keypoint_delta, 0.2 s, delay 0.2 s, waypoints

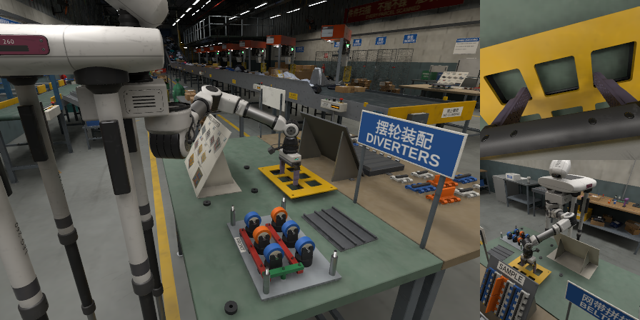R 214 502 1077, 1 100 0, -34 0 94, 107. Base. Camera 534, 0 36 93, 100 1 0

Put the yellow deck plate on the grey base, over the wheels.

R500501500495499514505499485 B499500500
